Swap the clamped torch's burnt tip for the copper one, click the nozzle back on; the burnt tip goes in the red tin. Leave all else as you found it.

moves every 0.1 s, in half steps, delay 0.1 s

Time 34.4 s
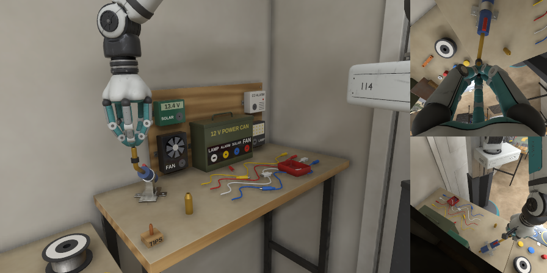C514 R456536393500600500579500439002t500492646i508498647m506508647r494508646l491497647e538414374

R504498500500466502500
hold
R504498500500500500500
Rt500513492i478506484r513486488l518509486
Rt500506496i489503493m493491493r506493495l509504494
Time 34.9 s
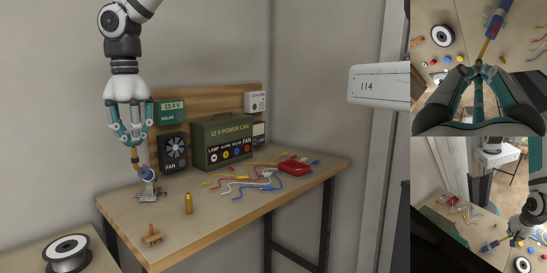C514 R456536393499600500592500460002t500492646i508498647m506508647r494508646l491497647e538414374

R504496500500502500500t500499500i500501500m500500501r500499500l501500500
R502498500500508500500i501500500m500501500r500501500l499500500
R502498500500516500500m500501500r500501500
R502498500500526500500t500500499i500500499m500501499r500501499l500500499
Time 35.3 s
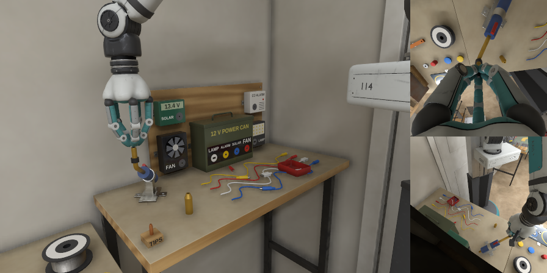C514 R456536393500600500590500456006t500490647i510497648m507509648r493509647l490496647e538414374

R502498500500534500500t500499499i501500499m501501499r499501499l499500499
R502498500500554500500t500495499i505498499m503504499r497504499l495499499
R502498500500580500500t500493500i507497499r496505500l494498499
R502498500500596500500t500495500i504498499r498503500l496499500
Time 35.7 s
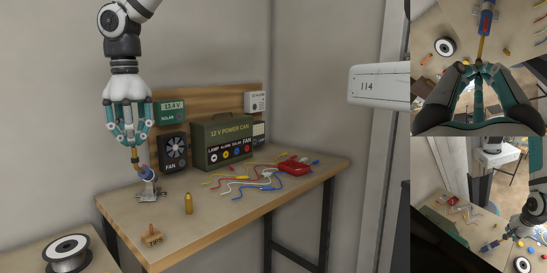C514 R456536393500600500569500428012t500487646i513497647m508511647r492512646l487496646e538414374

R502498500500602500500t500498501i502499500m501501500r500500501
R502498500500602500500
R502498500500602500500
R502498500500602500500
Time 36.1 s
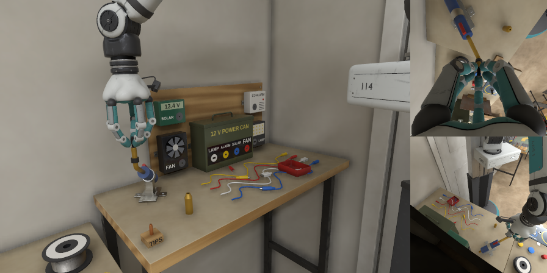C514 R456536393500600500500500400017t500483647i516495646m510513647r491513647l484495646e538414374

R502498500500602500500i499500500
R502498502500602500500
R502498502500602500500
R502498500500602500500
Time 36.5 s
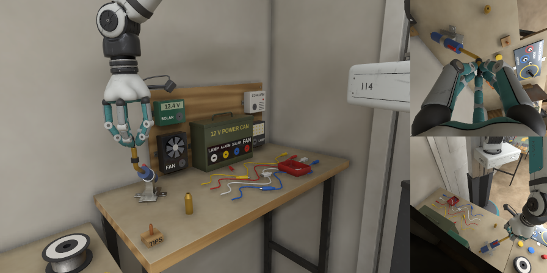C514 R456536393500600500430500428016t500483647i515495647m510513647r491513647l484495646e538414374

R504498500500602502500
R504498500500602502500
R502498500498602500500
R500498500498602500500
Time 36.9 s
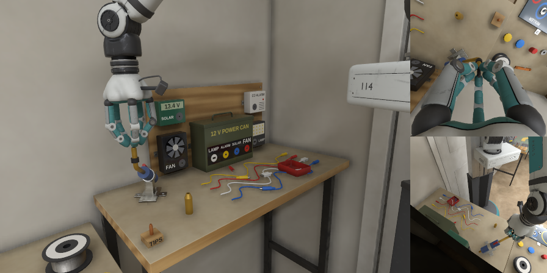C514 R457536393500600500400500497016t500483647i515495646m510513647r491513647l484495646e538414374

R502498502500602500500
R502498500500602500500
R502498500500602500500
R502498500500602500500
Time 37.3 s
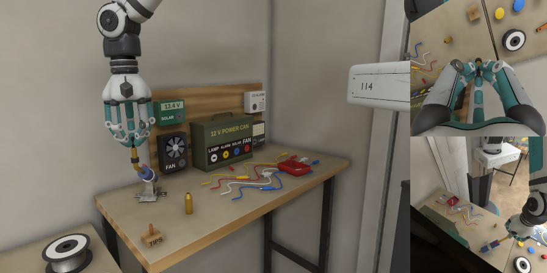C514 R456536393500600500427500568016t500483647i515495646m510513647r491513647l484495646e538414374

R504498500500602500500
R504498500500602500500
R502498500500602502500
R502498502500602502500
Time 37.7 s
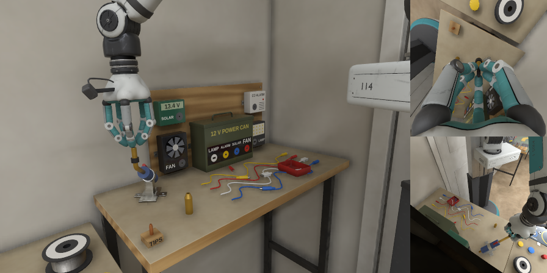C514 R457536393500600500495500600016t500483647i515495646m510513647r491513647l484495646e538414374

R502498502500602500500
R502498500498602500500
R502500500500602500500
R502498500500602500500
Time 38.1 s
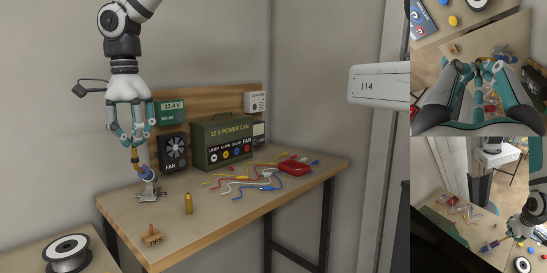C514 R457536393500600500566500575016t500483647i515495646m510513647r491513647l484495646e538414374

R502498500500600500500
R502498500500600500500
R502498500500590500500
R502498500500552500500
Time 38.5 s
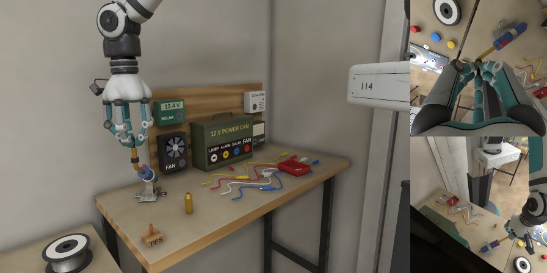C514 R456536393500600500600500502016t500483647i515495646m510513647r491513647l484495646e538414374

hold
hold
Rt500501500r501499500
R502496500500498502500t500505500i496501500m497497500r503496500l503501500
Rt500506500m497496500l504501500
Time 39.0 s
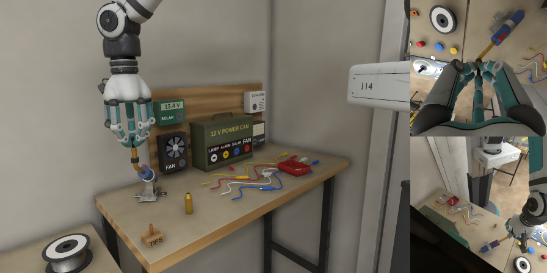C514 R456536393500600500600500495016t500484647i515495646m510513647r491512647l484495646e538414374

R504496502500496500500t500506500i495501500m497496500r503495500l504501500
R502498502500490500500t500506500i495502500m497496500r504495500l505501500
R502498500500484500500i495502500m496495500r504494501l505502500
R502498500500474500500t500501499i493502501m496494500r502498499l506502500
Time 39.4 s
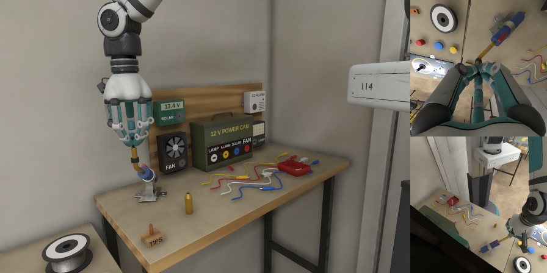C514 R457535393500600500600500499007t500489648i512496647m507510647r493509648l487496647e538414374

R502498500500460500500i492502500m495493500l508502500
R502500500500434500500t500505498i492502500m497495499r503496497l509503501
R502500500500412500500t500511495i488503491m493490491r509488493l510504492
R502500500500402500500t500516492i480506484m488483485r514481488l518507485
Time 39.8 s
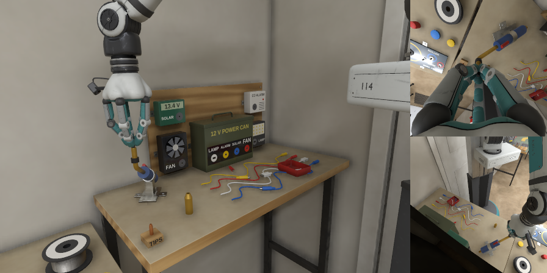C514 R457535393500600500595500532005t500489648i509497651m505508650r493509649l490496650e538414374

R502500500500398500500t500518489i475508478m485478480r517477483l523508479
R502498500500396500500i476508480m486479482l522508482
R502498500500398502500i476507482l521508484
R502498500500398502500
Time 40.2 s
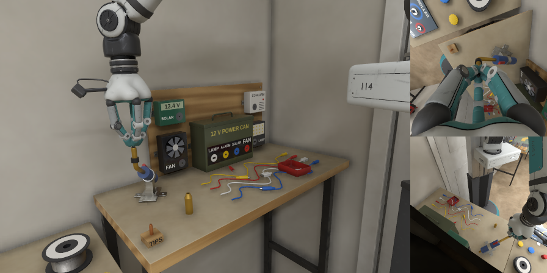C514 R456536393500600500547500588002t500491648i508498648m504507648r494507649l491497647e538414374

R502496502500398500500
R502498502500398500500
R502498502500398500500
R502496500500398500500
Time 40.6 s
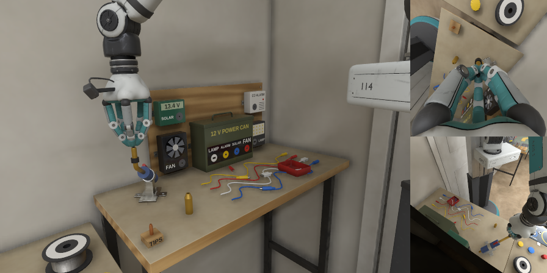C514 R456536393500600500472500596002t500491648i508498648m504507648r494507649l491496647e538414374

R502498500500398500500
R502498502500398500500
R502498502500398500500
R502498502500398500500m487479482l521509484
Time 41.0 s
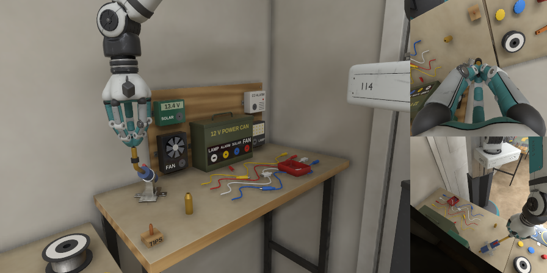C514 R456535393500600500413500549002t500491648i508498648m504507648r495507649l491497647e538414374

R502498502500398500500
R502498502500398500500
R502498502500398500500
R502498502500398500500
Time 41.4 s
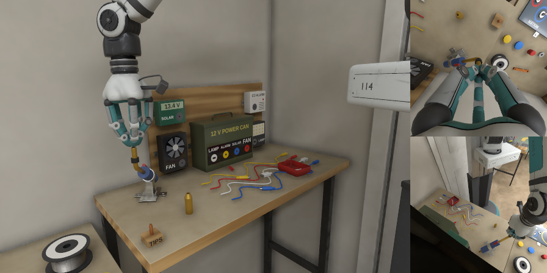C514 R457535393500600500403500475002t500491648i509498648m505507648r495507649l491497647e538414374

R502498502500398500500
R502498502500398500500
R502498502500396500500
R502498502500396502500
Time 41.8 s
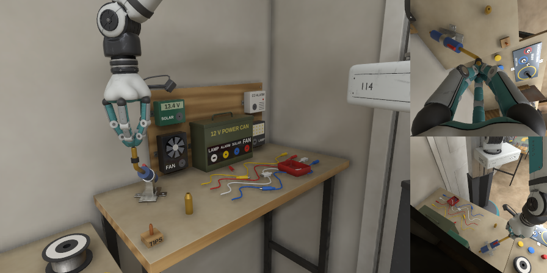C514 R457535393500600500448500414002t500491648i509498648m505507648r495507649l491497647e538414374

R502498502500398502500i476508482m487478483l520508485
R502498502502398500500
R502498500502398500500
R502498500500398500500
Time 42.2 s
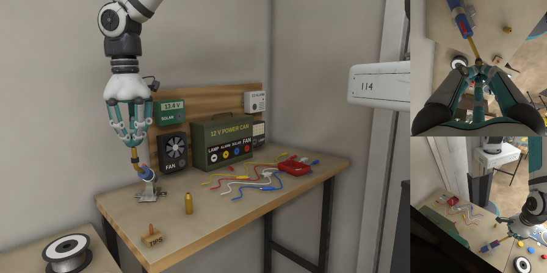C514 R457535393500600500523500403002t500491648i509498648m505508648r495507650l491497647e538414374

R502498502500398500500
R502498502500398500500
R502498500500424500500
R502498500500466500500
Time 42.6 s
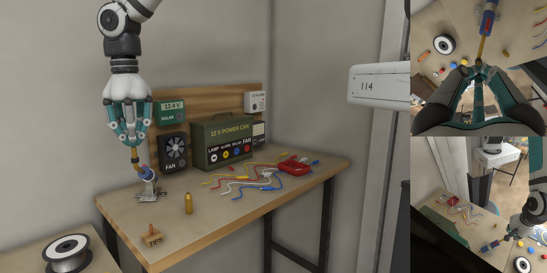C514 R457535393500600500585500447002t500491648i509498648m505507648r495507650l491497647e538414374

Rt500515491i479507485m490480485r515481485l517507488
Rt500513493i482506488m492483488r513483488l514506491
Rt500512493i483506488r512484488l513506491
Rt500506497i491503495m496492495r506492495l507503496
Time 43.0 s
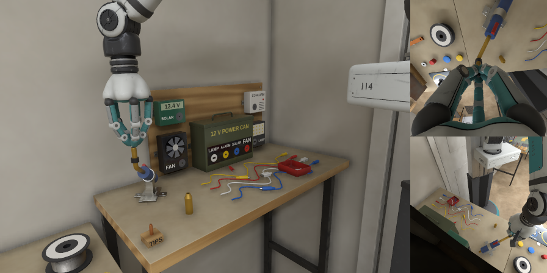C514 R457535393500600500592500460002t500491648i509498648m505508648r495508650l491497647e538414374

R502498502500502502500t500500499i500500499m499500500r500500499l501500500
R502500502500508502500t500499500i500500499m500501500r499501499l499500500
R502500500500516500500i500500499
R502500500500526500500t500499500i501500500m500500499r500500499
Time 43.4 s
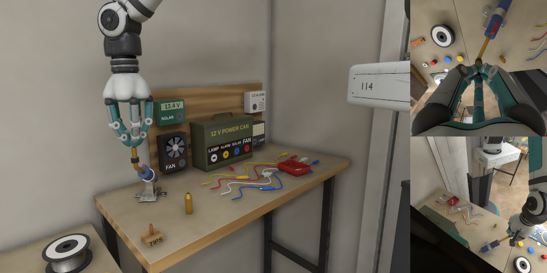C514 R457535393499600500590500456006t500489648i510497648m506509649r494509649l489497648e538414374

R502498500500534500500i501500500m501501499r499501499l499499499
R502498500500554500500t500495499i505498499m503504499r497504498l495498499
R502498500500580500500t500493499i506498499m504505499r495506498l492497499
R502498500500596500500t500495499i504498499m503503499r497504499l495499500
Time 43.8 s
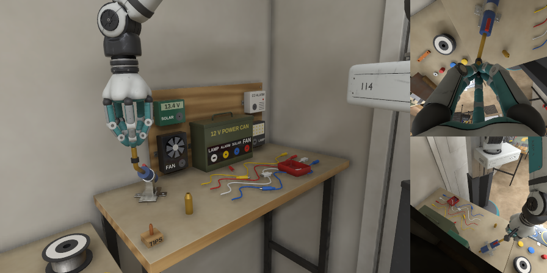C514 R457535393500600500575500434009t500488648i512497648m507511648r493510648l488496647e538414374

R502498500500602500500t500499500r499501500l499500500
R502498500500602500500t500501500
R502498502500602500500
R502498502500602500500
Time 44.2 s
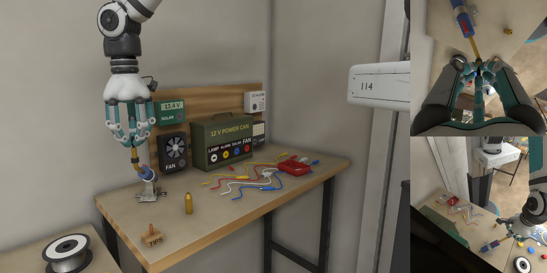C514 R457535393500600500510500400017t500484647i516495647m509513647r490514647l484495647e538414374

R502498500500602500500i499500500
R502498500500602500500m500499500
R502498500498602500500
R502498500498602500500
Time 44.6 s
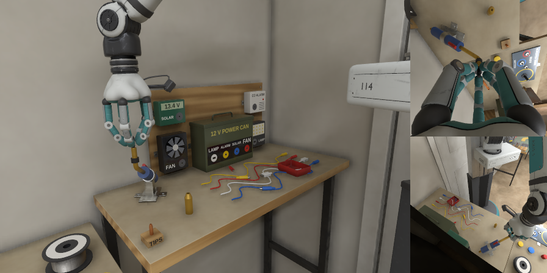C514 R456535393500600500438500422017t500484647i515495647m510513647r491513647l485495647e538414374

R502498500500602500500
R502498500500602500500
R502498500500602500500
R502498502500602500500
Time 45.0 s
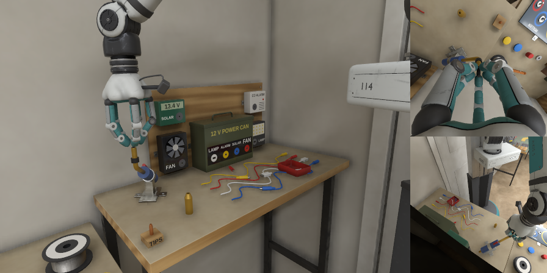C514 R456535393500600500401500488016t500484647i515495647m510513647r491513647l485495647e538414374

R502498500500602500500
R504498500500602500500
R504498500500602500500
R502498500500602500500
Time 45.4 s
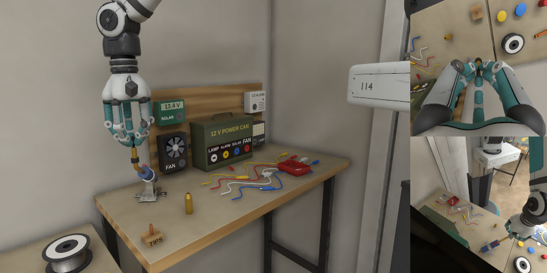C514 R456535393500600500420500560016t500484647i515495647m510513647r491513647l485495647e538414374

R502498500500602502500
R502500500500602502500
R502498502498602500500
R502498502498602500500
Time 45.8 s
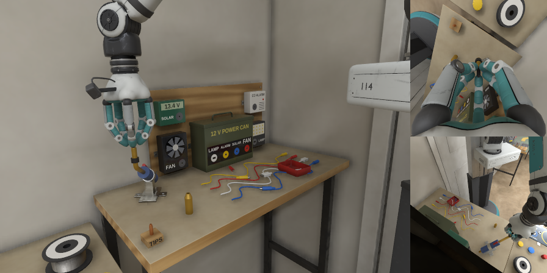C514 R457535393500600500485500599016t500484647i515495647m510513647r491513647l485495647e538414374

R502498500500602500500
R502498500500600500500
R502498500500600500500
R502498500500602500500
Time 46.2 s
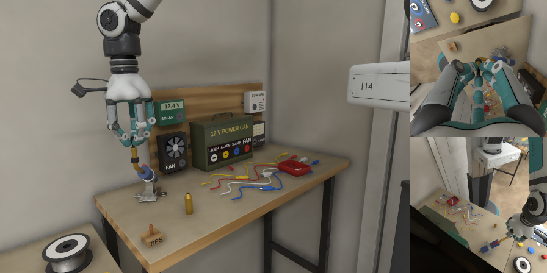C514 R456535393500600500558500582016t500484647i515495647m510513647r491513647l485495647e538414374

R502498500500602500500
R502498500500602500500
R502498500500590500500
R504498500500552500500
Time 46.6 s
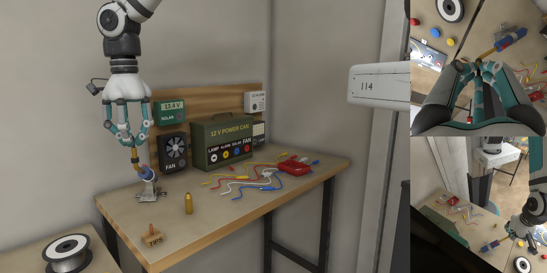C514 R456535393500600500598500518016t500484647i515495647m510513647r491513647l485495647e538414374

hold
R502498502
hold
Rt500503500i497501500m498498500r502497500l502501500
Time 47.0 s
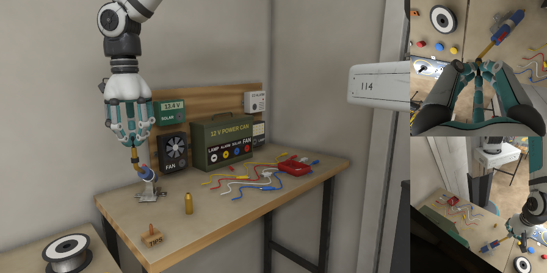C514 R457535393500600500600500495016t500484647i515495647m510513647r491513647l485495647e538414374

R502496500t500506500i495502500m497496500r503495500l505501500
R502496500500498500500i495502500m497496500r503495500
Rt500506500i494502500m497495500r504495500l505502500
R502498500500494500500t500507499i493502500m496495499r505494500l505502499
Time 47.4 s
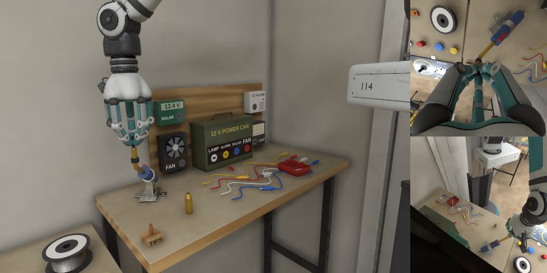C514 R456535393500600500600500496008t500488648i512496648m507510647r493510648l488496647e538414374

R502498500500488500500t500507499i492503501m495494501r503495500l506502499
R502498500500482500500t500502498i492502500m495493501r501498498l507502501
R504500500500472500500t500507495i490503492m494492493r507489492l508502495
R504500500500456500500t500513492i482506485m489485485r513483486l516505488
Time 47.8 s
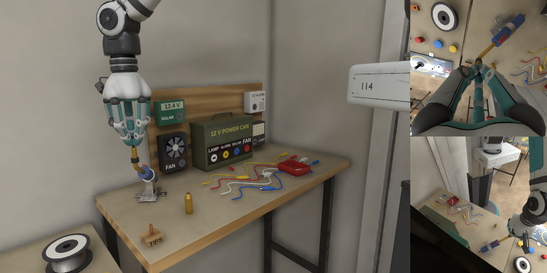C514 R456535393500600500600500504005t500490649i509497651m506509651r493509650l490497649e538414374

R502500500500430500500t500518489i476508479m486480479r517478482l523508481
R502496500500408502500m486481482l521509483
R504494500500400502500i477507483m487481483r516480483
R502494502500400500500i477506483l520508485
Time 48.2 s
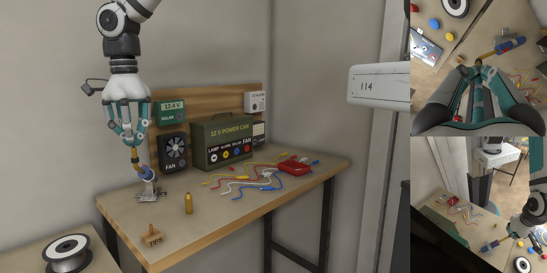C514 R456535393500600500586500552002t500492647i508498648m505508648r494508648l491497647e538414374

R502496502500398500500
R502494502500398500500
R502494502500398500500
R502496502500398502500
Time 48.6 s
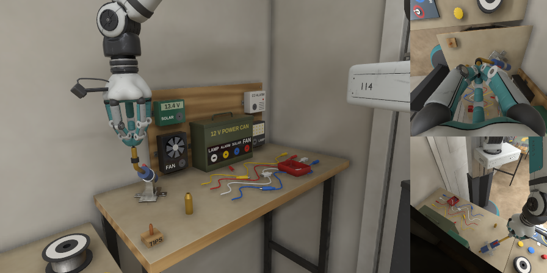C514 R456535393500600500526500597002t500492647i508498648m505508647r495508648l491497647e538414374

R502496502500398502500
R502494502500398500500
R502496502500398500500
R502496502500400500500
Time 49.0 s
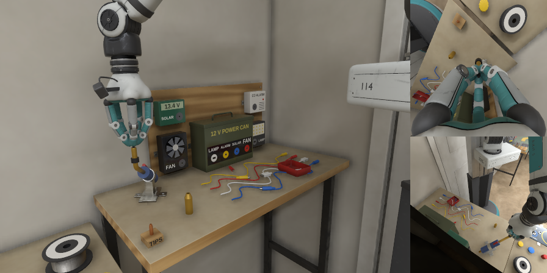C514 R457535393500600500451500587002t500492647i508498648m505508647r495508648l491497647e538414374

R502496502500400500500
R502496502500398500500
R502496502500398502500
R502496502500398502500
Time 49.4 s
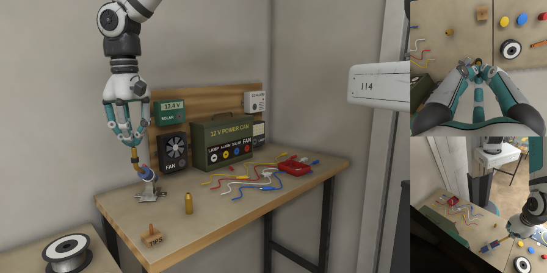C514 R457535393500600500404500529002t500492647i508498648m505508647r495508648l491497647e538414374

R500496500502410500500
R500496500502434500500
R502494500500454500500
R504492500500462500500
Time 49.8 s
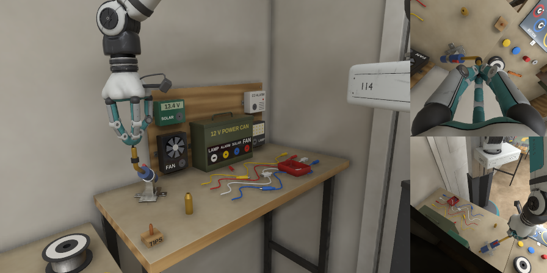C514 R456535393500600500406500465002t500492647i508498648m505508647r495508648l491497647e538414374

R504494500500470500500
R502496500500484500500
hold
hold
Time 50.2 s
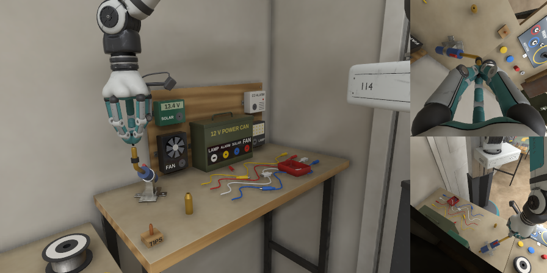C514 R457534393500600500416500446002t500492647i508498648m505508647r495508648l491497647e539413374

hold
R504494500t500515491i477506484m486481484r514479483
R504486500i478505484m486482484r514480484l519508486
R502474502
R504466502
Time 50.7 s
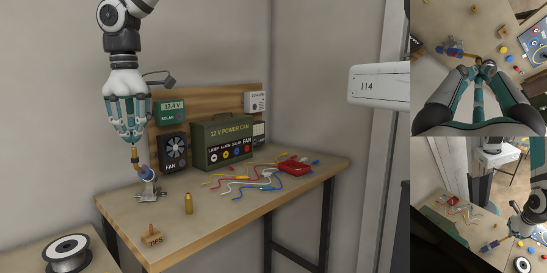C514 R457533393500600500416500446002t500492647i508498648m505508647r494508648l491497647e539412373

R515466507t500514492i479505486m487483485r514481485l518508487
R525472512
R540488521
R555506529498498498500
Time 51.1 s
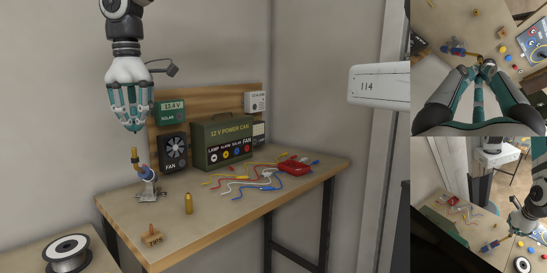C514 R459526395500600500416500446002t500492647i508498648m505508647r494508648l491497647e543409373

R569518536500496498500
R580522543500496500500
R586524547500494500500
R590526548500494500500
